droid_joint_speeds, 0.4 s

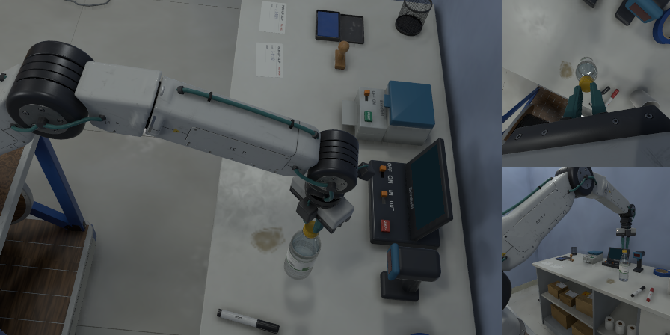R joints 3 44 63 1 73 132, 989 -65 239, 2 2 -100, 70 -72 0, 16. Camera 846 -545 1205, 1 52 -85, 99 8 6

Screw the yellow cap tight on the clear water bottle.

[0.11, -0.51, 0.72, 0.50, -0.80, -0.18, 0.14]
